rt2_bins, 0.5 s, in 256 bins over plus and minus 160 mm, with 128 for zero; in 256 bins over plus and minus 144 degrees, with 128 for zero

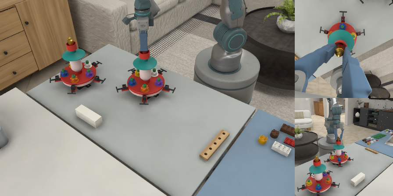R 425 -235 1005, 1 0 -100, -76 -65 -1, 24. Base. Camera 1216 465 1640, -56 -49 -67, -64 77 -3

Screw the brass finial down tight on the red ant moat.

0 127 130 131 128 128 116 255 128 128 128
